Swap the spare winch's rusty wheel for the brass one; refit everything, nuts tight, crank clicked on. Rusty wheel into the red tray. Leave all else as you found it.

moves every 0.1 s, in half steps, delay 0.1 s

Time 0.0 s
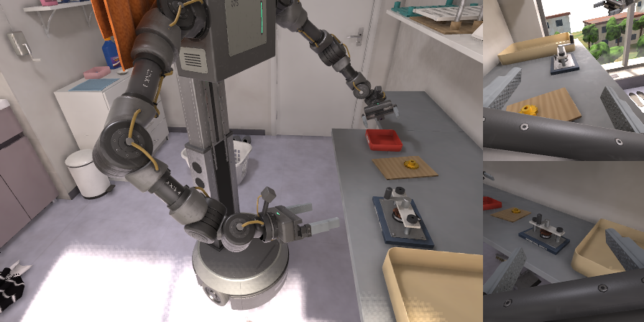C534 R541623370596507528528459414110e434569367 L637635508475507403412539525110e598578580

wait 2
R500504500 L500498500
R500506500e500506500 Le502500508
R500510500e500510500
R500512500e498514499 Le503502515
R500516500e498516499 Le504502518
R499520502e500520500 Le505504521
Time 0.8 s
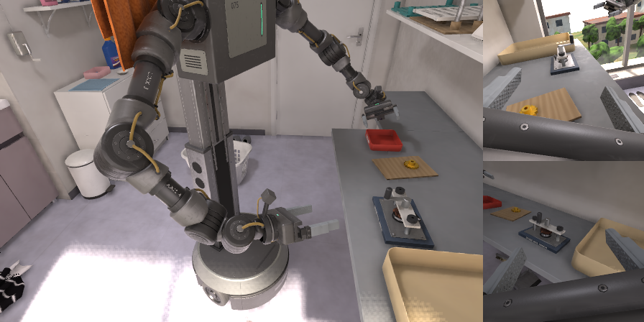C534 R541625370596507528528459414110e434570367 L637635508475507403412539525110e598578582

R499522502e500522500 Le505504523
R500526500e500526500 Le505504523
R500530500e500530500 Le505506523
R500532500e500534500 Le506506526
R500534500e498534499 Le506508526
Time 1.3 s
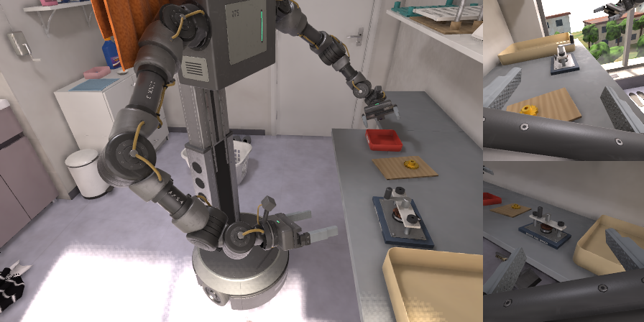C534 R541631370596507528528459414110e434576367 L637635508475507403412539525110e600579587

R500536500e498538499 Le505508528
R500540500e500540500 Le506510526
R500542500e500542500 Le505510528
R498544499e500544500 Le505510525
R500546500e500546500 L500498500e505512525
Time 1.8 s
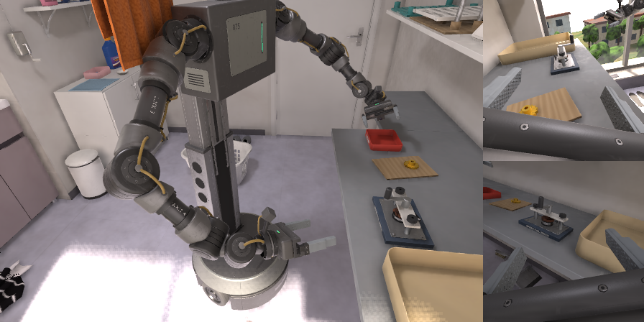C534 R541640370596507528528459414110e434585367 L637635508475507403412539525110e601581593

R500548500e500548500 Le505512525
R500550500e500550500 Le502514526
R500552500e500550500 Le501516523
R500552500e502550501 Le502516522
R500552500e502552501 Le500516521
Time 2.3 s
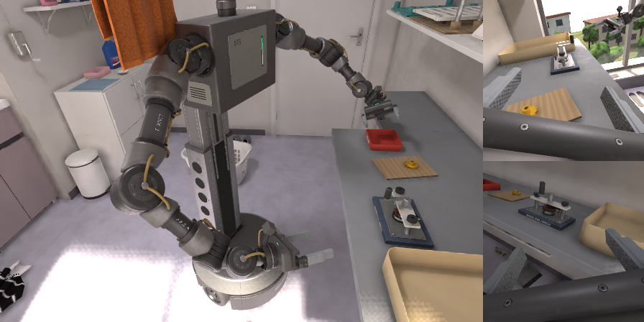C534 R541651370596507528528459414110e434597368 L637635508475507403412539525110e602584599

R500552500e502552501 Le500516521
R500554500e501552503 Le498518520
R500552500e502550501 Le499518518
R500552500e502550501 Le498520517
R500550500e500550500 Le498520517
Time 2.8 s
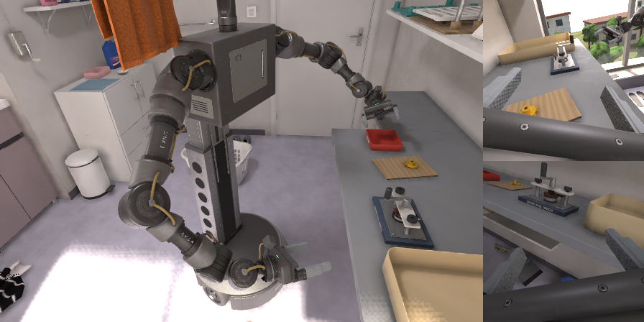C534 R541664370596507528529459414110e434609368 L637635508475507403412539525110e602588604

R500548500e500548500 Le498522517
R500546500e498548499 Le496522516
R500548500e498548499 Le496522516
R500550500e498550499 Le496524516
R498550499e498550499 Le496526516
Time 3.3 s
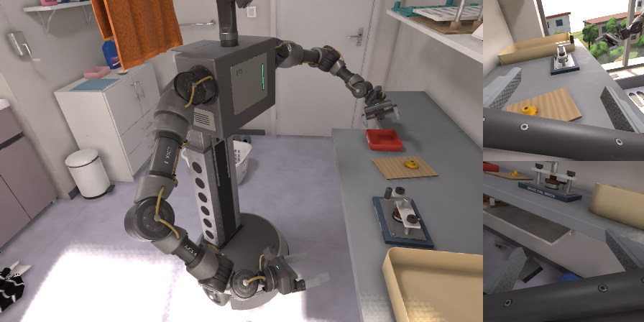C534 R541675370596507528528459414110e434621368 L637635508475507403412539525110e601593608

R500546500e498548499 Le495526513
R500544500e498546499 Le495526513
R499544502e498544499 Le496526512
R500542500e499544497 Le494528511
R500540500e497542496 L500500500e494528511
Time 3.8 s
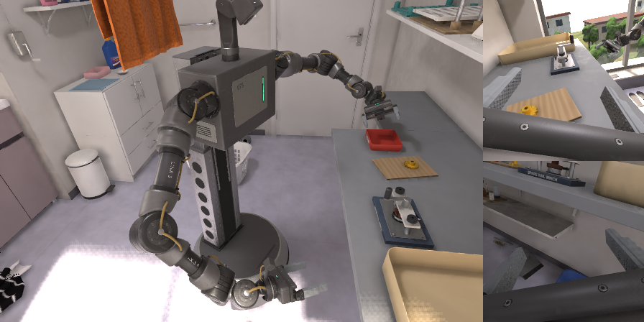C534 R541687370596507528528459414110e434632368 L637635508475507403412539525110e600599611

R500536500e498538499 Le495526509
R499536502e498536499 Le496522507
R498530499e500530500 Le497518505
R500530500e500530500 Le497518505
R500526500e500524500 L500500500e497516505
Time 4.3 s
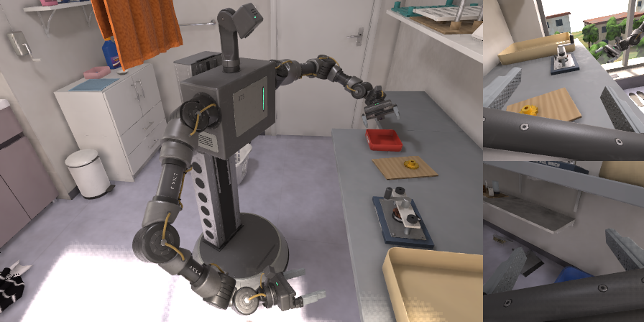C534 R541695370596507528529459414110e434641367 L637635508475507403412539525110e599605614

R500522500e500522500 Le498516504
R500518500e500518500 Le498512504
R500516500e500516500 L500502500
R500514500e500512500
R500510500
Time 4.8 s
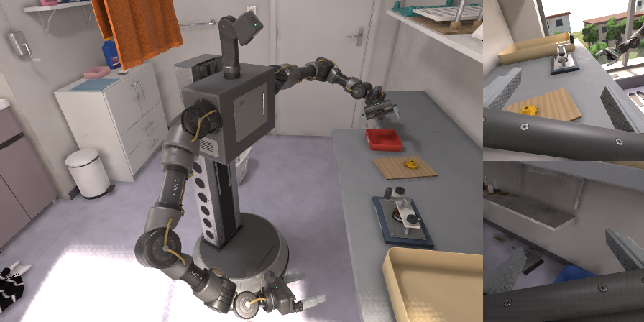C534 R541700370596507528528459414110e434646367 L637635509475507403412539525110e599608615

hold
hold
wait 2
L501502503502498501500
L509502509507492508500
L519504519514482517500
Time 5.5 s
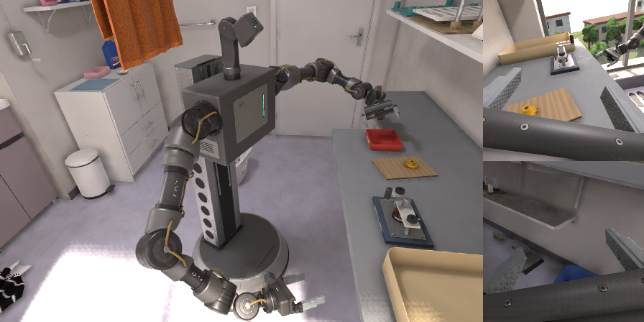C534 R541701370596507528528459414110e434647367 L637635509476507403412539525110e599609615

L529508530522472523500
L540510544528462531500
L547512560534450539500
L555512580535438544500
L555514600537428545500
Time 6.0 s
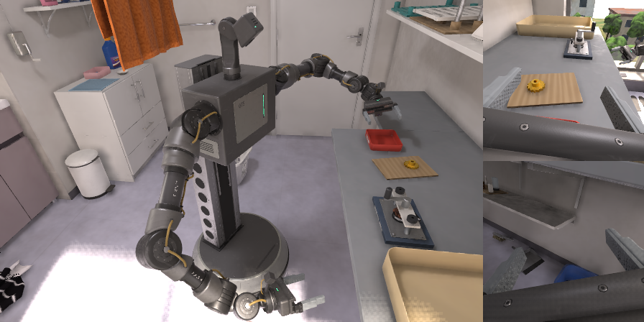C534 R541701370596507528528459414110e434647367 L645637516496522403402516507110e593602621

L554510623537418545500e433432548
L551502646534406541500e426422544
L544490670532398533500e416410541
L531472685528392524500e411406534
L518450697524390511500
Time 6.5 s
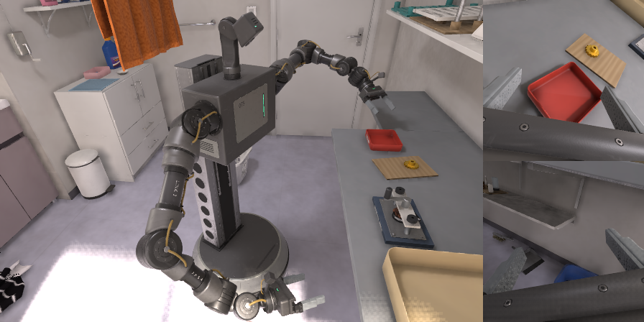C534 R541701370596507528529459414110e434647367 L658639546544554428419490443110e577586632

L503426700520390497500
L490404695516396484500
L475384680514404471500
L463370660512416461500
L452360638511428454500
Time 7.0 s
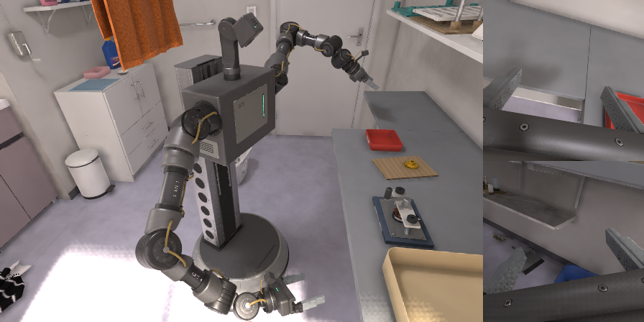C534 R541701370596507528528459414110e434647367 L658620591582557493491502400110e556565636

L447362610511442451500
L448370583510456453500
L451386560509466455500e454454480
L460408540508478464500e465468485
L471434525507486474500e477478488
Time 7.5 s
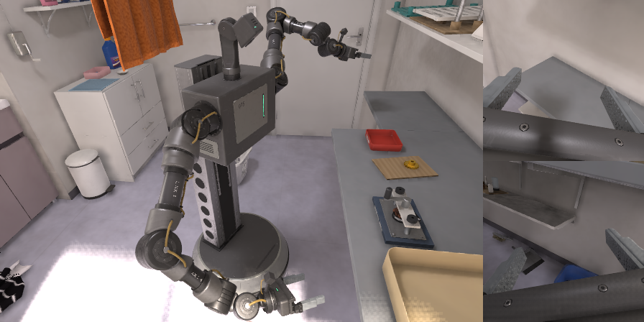C534 R541701370596507528528459414110e434647367 L647589617590522536537502407110e540549632

L483460514503492486500e487484491
L493484505501496494500
hold
hold
hold
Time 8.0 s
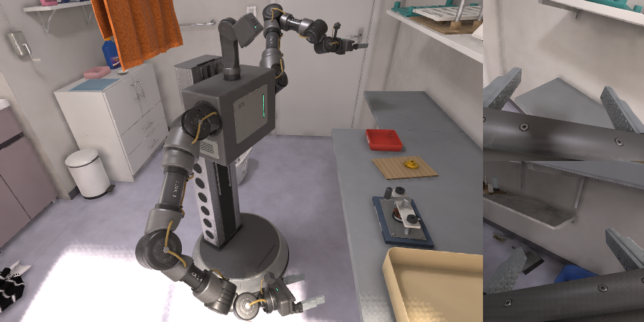C534 R541701370596507528528459414110e434647367 L642580620590510543543500410110e536545630

hold
B499500498
B498500492
B496500484
B493500476
R496500498 L501500498 B490500468
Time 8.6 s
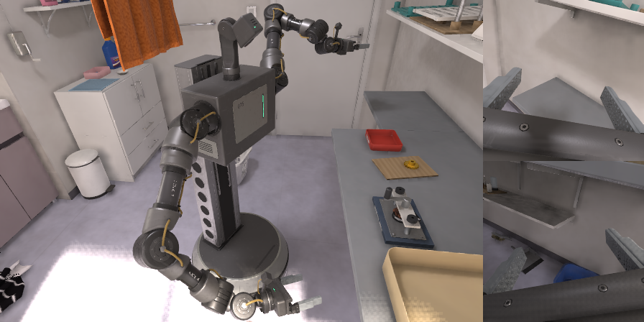C534 R538701369596507526527459413110e430647369 L644580617590510541542500409110e538545629

B489500460
B487501452
L501500498 B485501445
B482501440
R497498501 L498498499 B481501434
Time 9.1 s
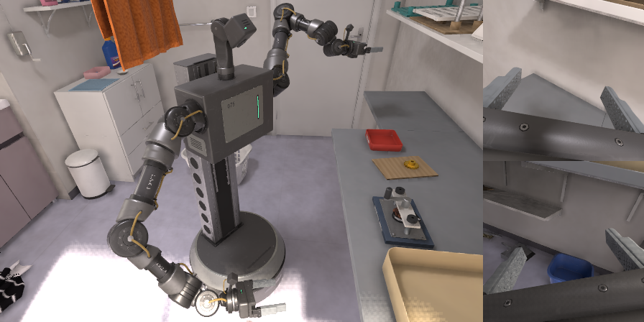C534 R512702365599507512514459410110e405647381 L654580595596510528528500404110e551545622

B479501429
R497500501 B478502424
L501500498 B477502420
B476502417
B476502416
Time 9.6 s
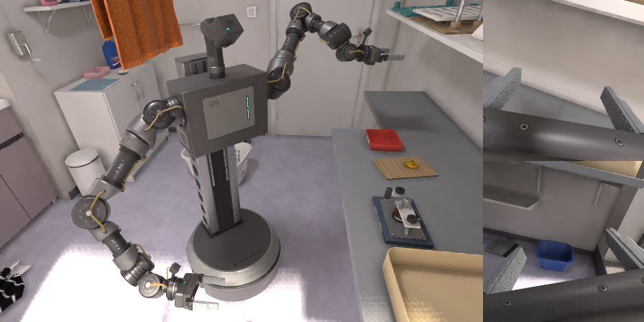C534 R465702368599507486490459409110e366647411 L662580553599510502502500400110e570544606

L500500500 B475502413
L500500500 B475502411
R500500500 B474502411
B475502412
B475502413
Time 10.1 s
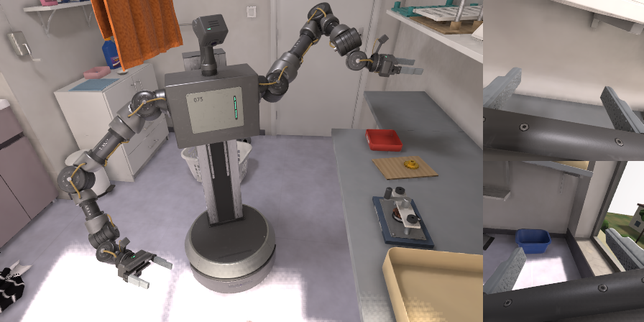C534 R413702387590507457463459417110e332647458 L657580503595510472472500404110e585544581

B476502416
B476502418
B478502423
B479502428
B480502432
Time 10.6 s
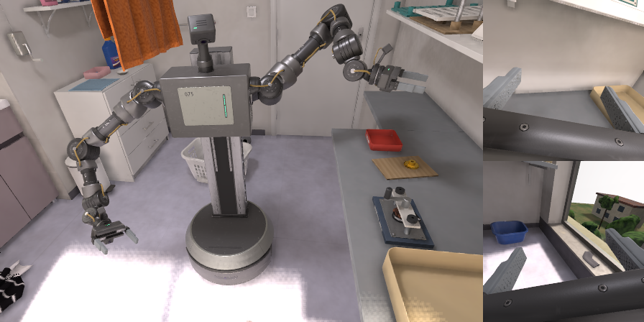C534 R371701420573507432440459432110e315647511 L638580459583510445444500417110e593544554

B481502437
L501500503 B484501443
R501500498 B486501450
B488501456
R502500496 L501502498 B489501462
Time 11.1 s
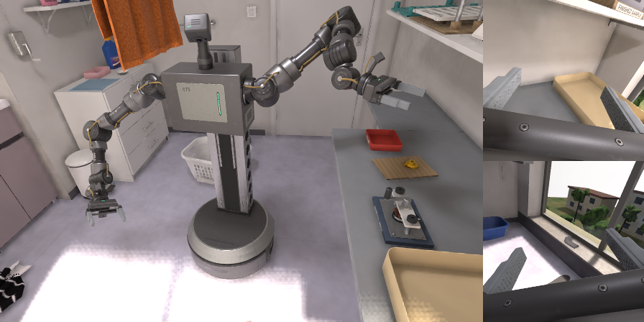C534 R347701451556507418426459446110e312647553 L616580431569510428428500431110e593544534

L502500501 B491501471
B494501479
L504500502 B497501487
R502500496
hold
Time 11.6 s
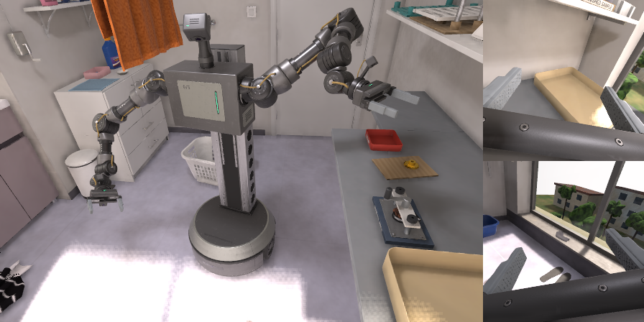C534 R339701466548507413422459454110e314647570 L605580421562510422421500438110e592545526

hold
hold
L500504500502500501460 B500500500
L505524496506500506460e514520492
L508550489513500509460e527540480
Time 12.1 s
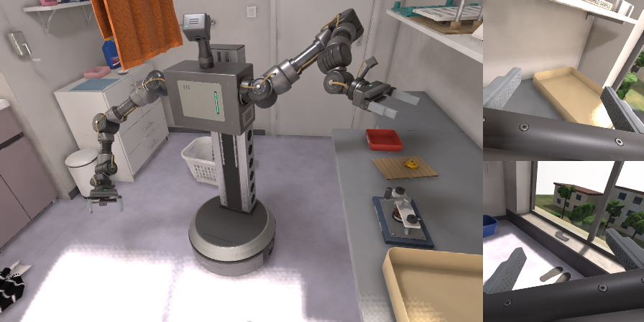C534 R339701466548507412422459454110e314647571 L605580420561510422421500438110e592545526

L515582481519500515460
L520604476525500521460
L518618476528500524472
L517620477530500525500
L517622477531500523500e513524455
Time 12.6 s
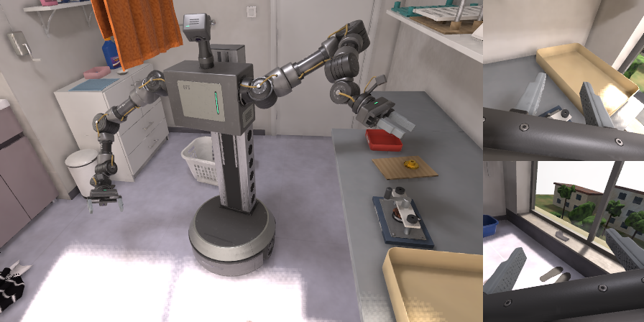C534 R339701466548507412422459454110e314647571 L609599416559530425421500438042e598555519

L520622476531500523500
L517616477529500522500
L513602480525500521500
L512580486520500518500
L507556490516500513500
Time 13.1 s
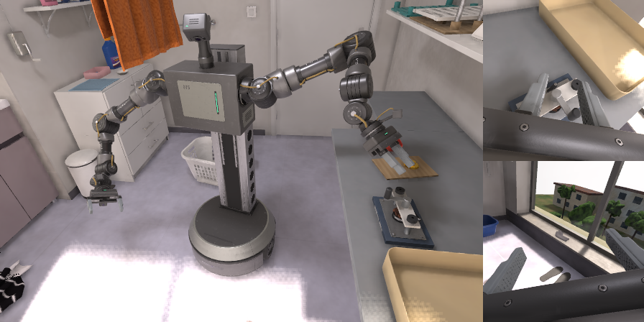C534 R339701466548507412422459454110e314647571 L612627410551557435421500438042e601562508

L505530496
L501512498
hold
hold
hold
hold
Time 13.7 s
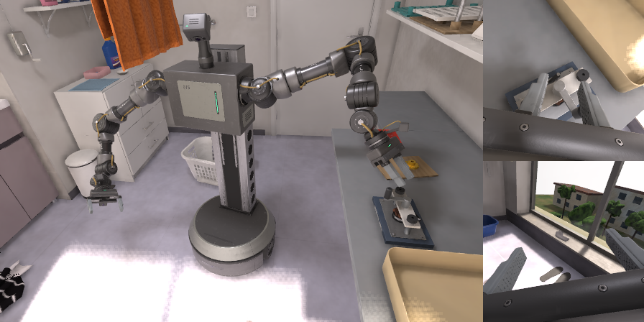C534 R339701466548507412422459454110e314647571 L614634409547564440421500438042e602565504

L502508496504492509500
L505516496509480521500
L507526492516466534500
L509532491520456538500
L510536490522448539500e487528411
L509536491523446537500e479526404
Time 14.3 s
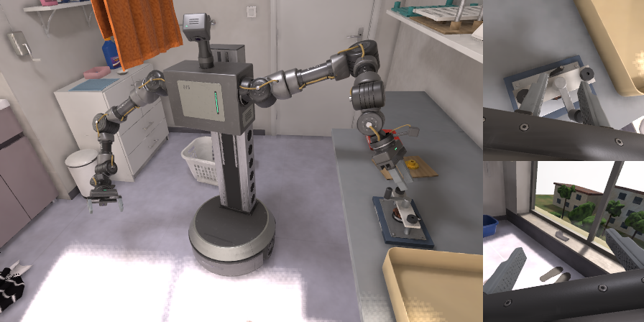C534 R339701466548507412422459454110e314647571 L615638408544577454435493425042e601567495

L508530493522450530500
L505524496521456525500
L505522496517462518500
L504530497515468515500e470504438
L502542496512474511500e468494446
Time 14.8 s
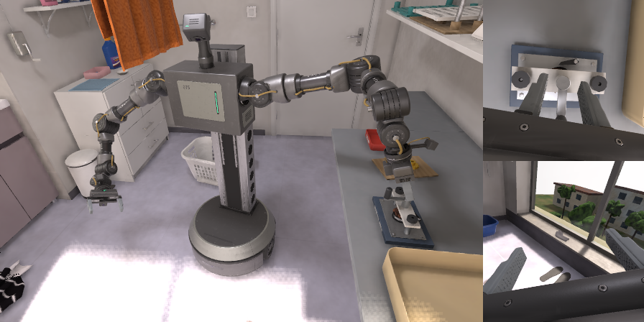C534 R339701466548507412422459454110e314647571 L617645406535592485470496405042e596574475

R500500500 L501544498e476488464
L501540498e487494482
L500522500500500500500e496496495
L499510502e498498499
hold
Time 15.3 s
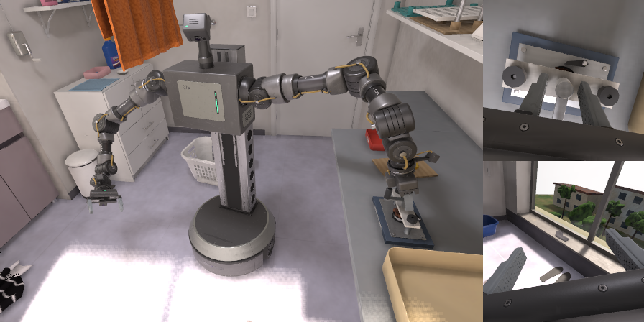C534 R339701466548507412422459454110e314647571 L617654406532595494481500402042e591572468

hold
hold
L500500500500500500460
L500500500500500500460
L500500500500500500460
L500500500500500500462
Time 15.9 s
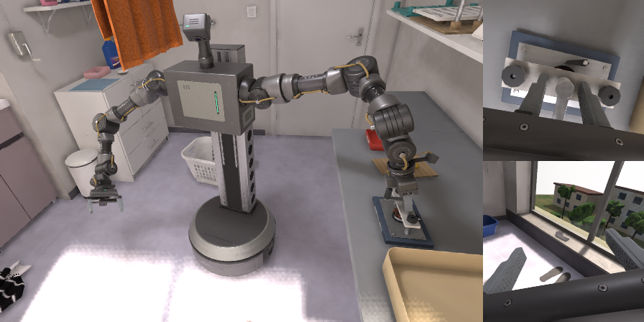C534 R339701466548507412422459454110e314647571 L617654406532595494481500402038e591572468

hold
hold
L502498501
L502494501
L502488501e494484499
L502482501e491476500
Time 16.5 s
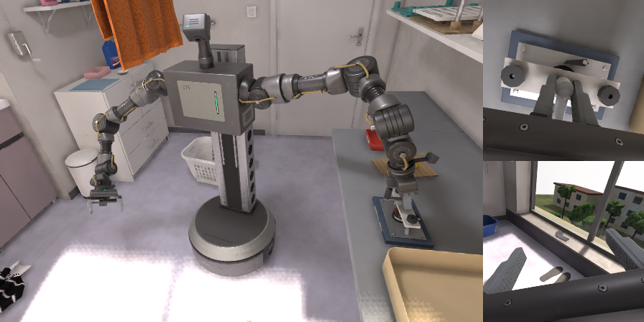C534 R339701466548507412422459454110e314647571 L617654406532595494481500402021e591572468

L500474500e488470498
L500466500e487468500
L499474502e488472501
L500478500e488474501
L500480500e490478501
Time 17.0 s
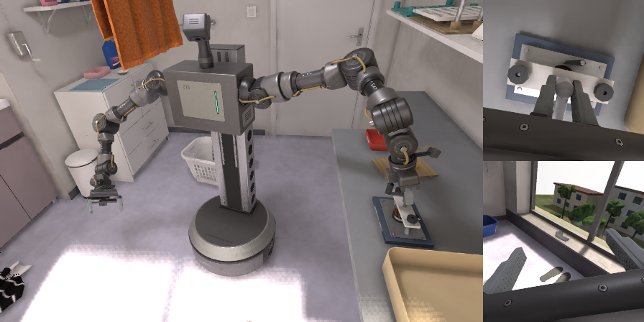C534 R339701466548507412422459454110e314647571 L617649406532595494481500402021e589567468

Le495488502
hold
hold
hold
L495496527497502494500e509478530
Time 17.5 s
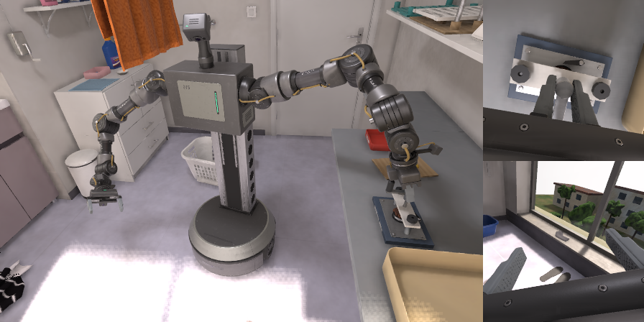C534 R339701466548507412422459454110e314647571 L617647406532595494482500402021e587564468

L489492558496506486500e519464561
L482494592494508478500e527458588
L479506609493510476500e527466589
L479532609492510473500
L481556601495512472500
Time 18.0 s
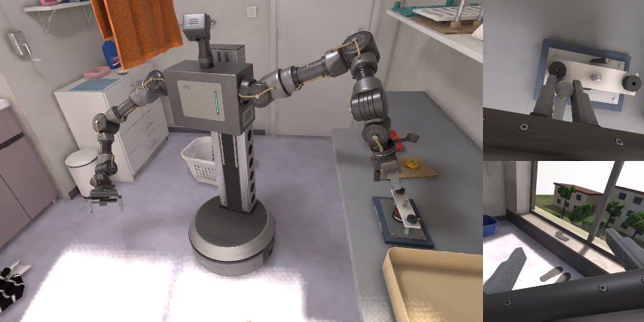C534 R339701466548507412422459454110e314647571 L614647423545589487476498403021e592557481

L484578584496512473500
L486586572495510475500
L487580557495508479500
L492564544496506482500
L497544523
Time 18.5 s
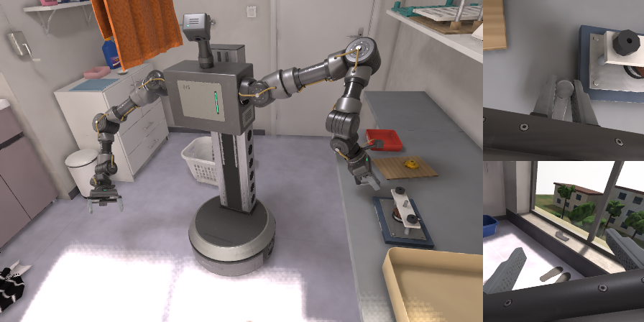C534 R339701466548507412422459454110e314647571 L611665440560577479468499405021e595562484

L497532510
L499516502
hold
hold
L500502500500500500517
hold
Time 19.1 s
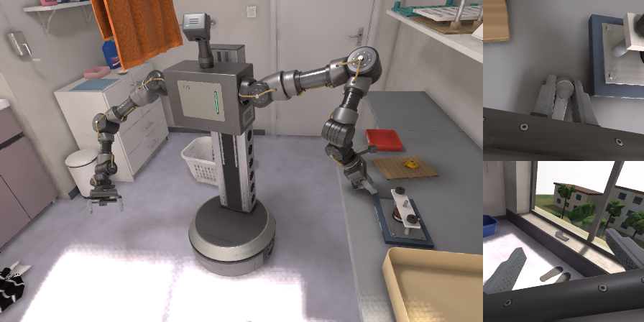C534 R339701466548507412422459454110e314647571 L610670443563575478467500406021e596568480

hold
hold
L500496500
L500488500
L500476500
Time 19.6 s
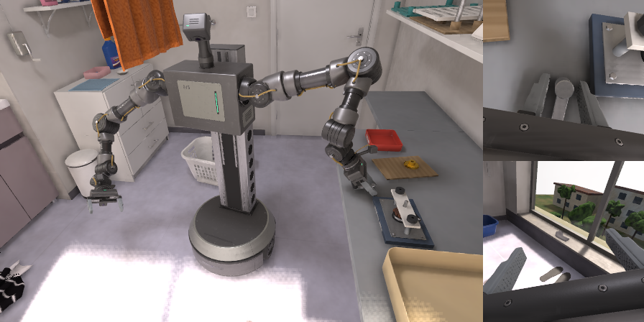C534 R339701466548507412422459454110e314647571 L610670443563575478467500406038e596568480

L500468500
L501462498504504500500
L503466495522526501500
L507468488545552502500
L507470483560574503500
